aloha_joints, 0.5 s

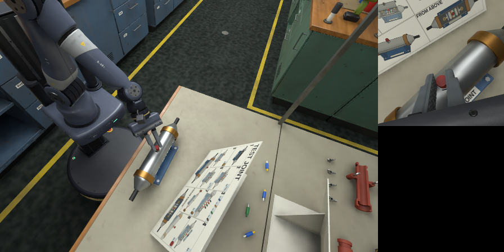R joints -20 19 117 -76 25 -78, 492 64 140, 66 -18 -72, -27 -96 0, 17. Torso joints 454. Base. Camera 754 -156 785, -29 48 -83, 79 60 8
[-0.353, 0.329, 2.042, -1.321, 0.429, -1.362, 0.15, 0.454, 0.000, 0.000, 0.000]

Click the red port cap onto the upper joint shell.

[-0.350, 0.325, 2.038, -1.298, 0.427, -1.387, 0.24, 0.455, 0.000, 0.000, 0.000]
